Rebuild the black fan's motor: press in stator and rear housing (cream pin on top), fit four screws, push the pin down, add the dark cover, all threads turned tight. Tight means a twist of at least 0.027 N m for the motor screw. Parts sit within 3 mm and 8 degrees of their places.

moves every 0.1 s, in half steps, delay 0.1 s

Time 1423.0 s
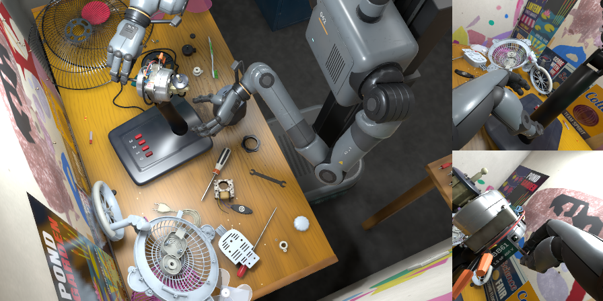C568 R446747397472584453474446420001t517538624i524555624m506556624r487542557e510734515 L492802398409541503500492600074t528494625i528403624m506404625r483406621e595814363

Lt549432469i504461479m500455487r497469492
Lt516424455i503469480m500454479r496457479
Lt487442463m500473484r497468480
Lt480468480i501493493m500489491
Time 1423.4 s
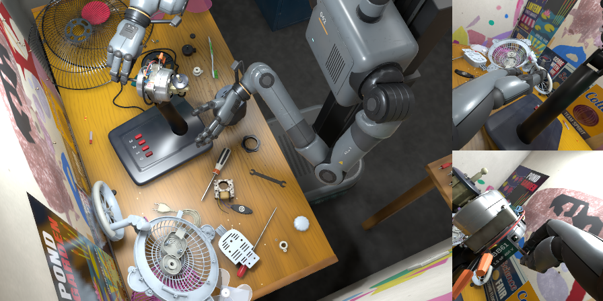C568 R446747397472584453474446420001t517538624i524555624m506556624r487542557e510734515 L492802398409541503500492600035t573409581i533362602m506353607r479362603e595814363

Lt491492496i500501501m500499498
Lt496506505i497522517m500522514r501508506
Lt493520512i494554528m500569516r505546521
Lt483533511i492575520m500596483r508587503
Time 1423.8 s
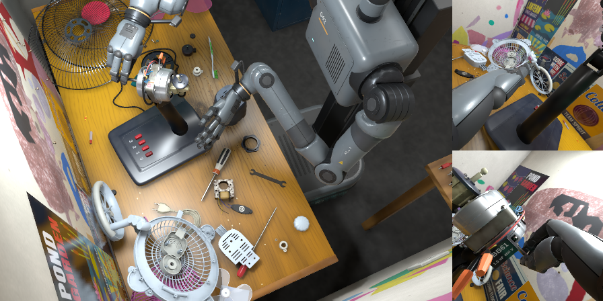C568 R446747397472584453474446420001t517538624i524555624m506556624r487542557e510734515 L492802398409541503500492600007t559407582i530385619m506382622r480374611e595814363

Lt472542503i494563506m500574456r507585464
Lt470538495m500532456r503550448
Lt481522494
Lt489510494i500504499r500502488
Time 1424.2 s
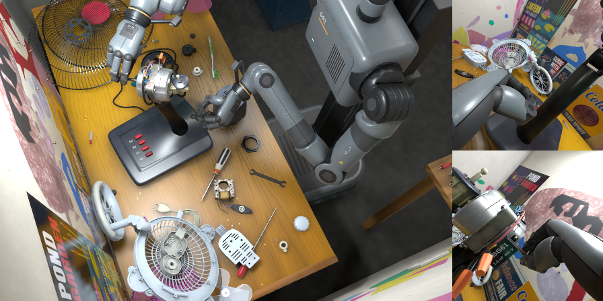C568 R446747397472584453474446420001t517537624i524555624m506556624r487542557e510734515 L492802398409541503500492600000t528452584i524447626m506456576r487459570e595814363

Lt498502498r500500497
R500496500497496501500 L502498492495504504500t498502498i500504499r500500499
R499496495491490499500 L502492478488510512500i500504499
R498496492487484499500 L504486458478520521500i500502500
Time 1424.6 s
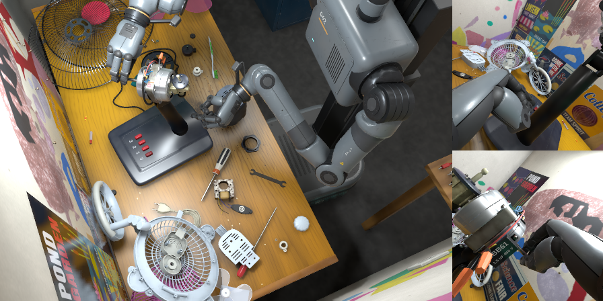C568 R446747396474582449477444421001t517537624i524554624m506555624r487542557e510735515 L493801396408538505504497600000t524455580i524451624m506456575r487460567e597814360

R499498490486482501500 L506480440468528530500i500502499
R499498490486482501500 L510474434463534534500
R500498488487482499500 L511468436460538534500
R500498488485482498500 L510464441461542533500i500499500
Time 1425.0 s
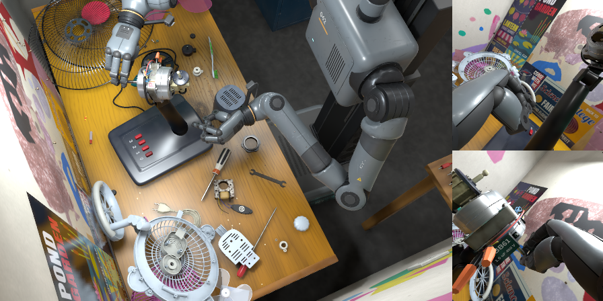C568 R446748394481576438487436424001t517537624i524554624m506555624r487542557e508743513 L494795384404519521525526593000t524456581i523453624m506456575r487460567e610803336

R499498490485482498500 L508458444462542531500e553404406
R501498491486482496500 L509452451462542528500
R502498489486482496500 L507446458460544527500
R502500489486482496500 L506440464459546524500
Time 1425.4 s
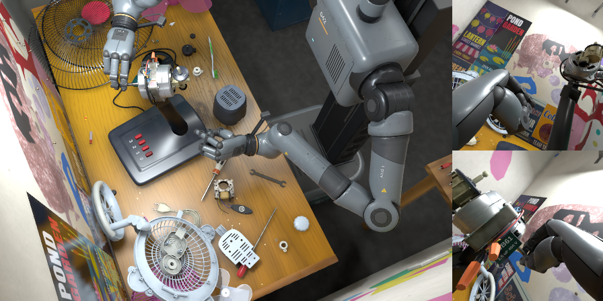C568 R446748391491570429495428430001t517537624i524554624m506555624r487542557e507752507 L495785374412508548543557570000t524456581i523453624m506456575r487460567e620783319

R503500488486482496500 L506434471459546522500
R503500488486482496500 L506430478458544519500e509426470
R503500488486482496500 L506422487457542516500e492416471
R505500489485482493500 L505412496456542515500e482402472
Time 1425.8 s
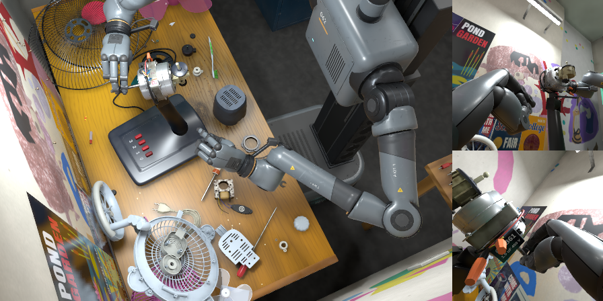C568 R446748389502562422502421438001t517537624i524554624m506555624r487542557e506759499 L497770370431516570551580532000t524456581i523453624m506456575r487460567e622766312

R505500489485482493500 L502406508453542511500
R503500490487482494500t502522491i500493498m500493497r500501499 L500398519451540508500
R503500490487484494500 L497390528449536504500
R505498491491488495500 L493388538446532500500e451418500
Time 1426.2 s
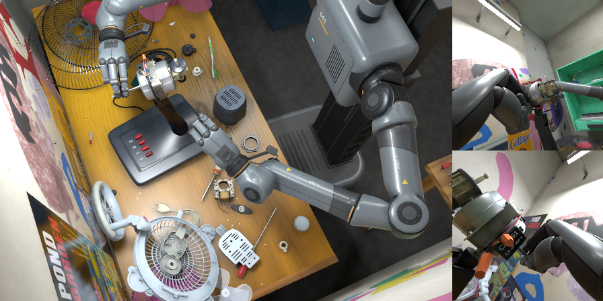C568 R447748386515553417506415447001t517538624i524554624m506556624r486543556e505761490 L497750373451540577549586485000t524456581i523453624m506456575r487460567e615744309

R503498495 L487388548445528497500e439432505
R501498498498498499500 L478392555446522493500e421438511
R501496503 L472396562448516489500e406434520
L461402568448510485500e390428534
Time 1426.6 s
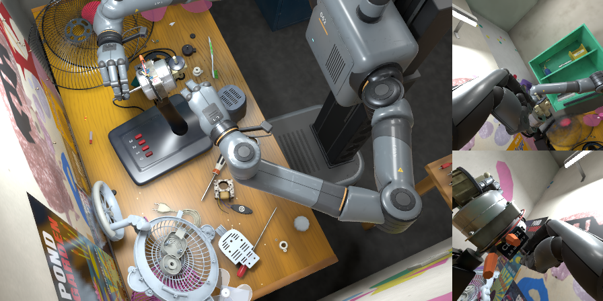C568 R448748385518551416506414449001t516538624i524554624m506556624r486543556e505761487 L492729383466571562546570446000t524456581i523453624m506456575r487460567e599730311

L449410569449506483500
L438422568453502481500
L428436564459502480500
L444472550470500484500
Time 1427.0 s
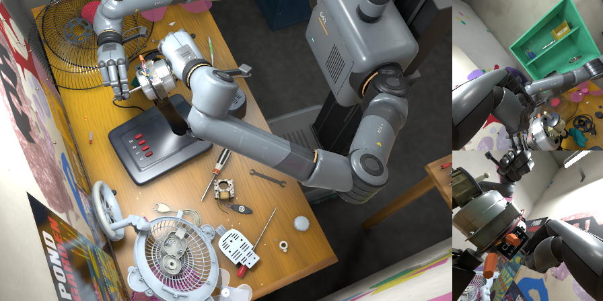C568 R448748385518551416506414449001t516538624i524554624m506556624r486543556e505761487 L479713395479591535552540425000t524456581i523453624m506456575r487460567e574711327

L478520529485500493500
L503538507
L509522496
hold
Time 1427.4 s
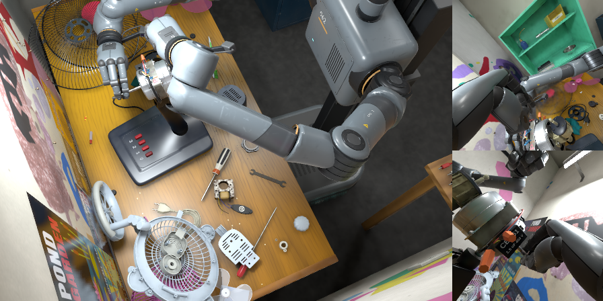C568 R448748385518551416506414449001t516538624i524554624m506556624r486543556e505761488 L477718399482594529553534422000t524456581i523453624m506456575r487460567e570710331

hold
hold
hold
hold
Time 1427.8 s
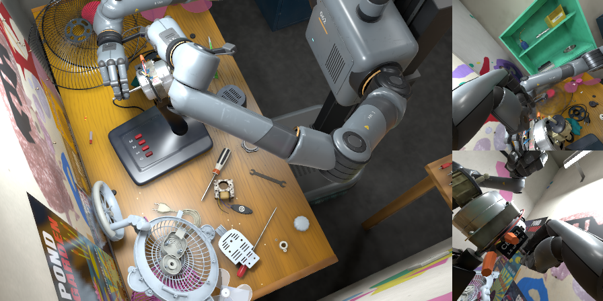C568 R448748386518551416506414449001t516538624i524554624m506556624r486543556e505761487 L477718399482594529553534422000t524456581i523453624m506456575r487460567e570710331

hold
hold
L507512500
L511526497498502499500
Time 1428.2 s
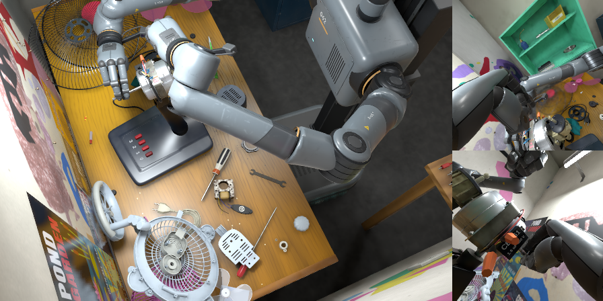C568 R448748386518551416506414449001t516538624i524554624m506556624r486543556e505761487 L477719399482594529553534422000t524456581i523453624m506456575r487460567e571710330

L512532496
L511532497499502502500
L511530497499502502500
L510528499500504500500
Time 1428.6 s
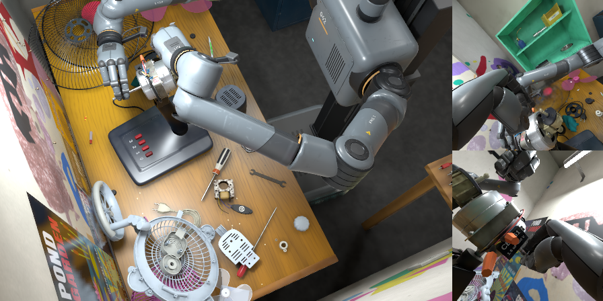C568 R448748386518551416506414449001t516538624i524554624m506556624r486543556e505761487 L479726398482594528551533421000t524456581i523453624m506456575r487460567e573713327

Rt504522491m500492496 L507518500
hold
hold
hold
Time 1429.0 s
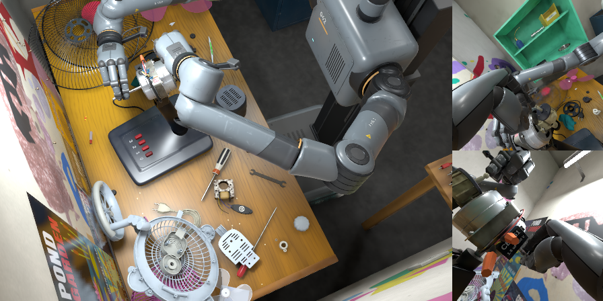C568 R448748385518551416506414449001t517538624i524554624m506556624r486543556e505761487 L480728398483594529550533420000t524456581i523453624m506456575r487460567e573714326

L501496503
L500496504
L500496504
L498496503
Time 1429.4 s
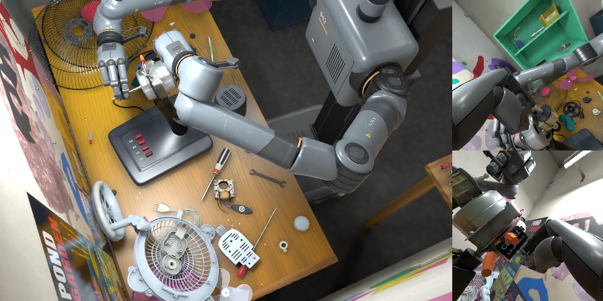C568 R448748385518551416506414449001t517538624i524554624m506556624r486543556e505761487 L480728399483594529550533420000t524456581i523453624m506456575r487460567e573714327

hold
hold
hold
L502502501
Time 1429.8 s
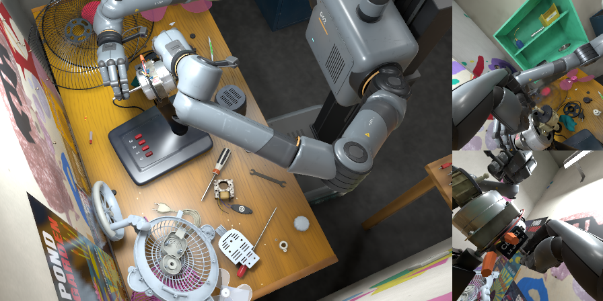C568 R448748385518551416506414449001t517538624i524554624m506556624r486543556e505761487 L479728399483594529550533420000t524456581i523453624m506456575r487460567e572714327

L501504503
L501506503
L502508501
L502510501
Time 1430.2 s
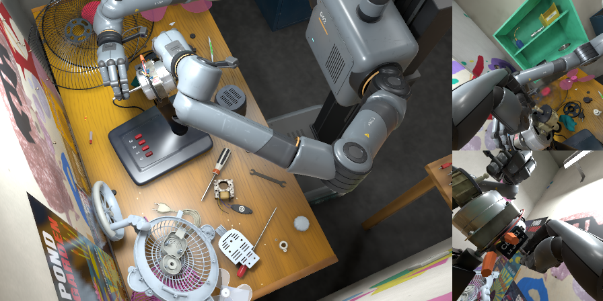C568 R448748385518551416506414449001t517538624i524554624m506556624r486543556e505761487 L479729399483594529550533420000t524456581i523453624m506456575r487460567e572715327

L502512501
L503514502
L503518502
L502520501
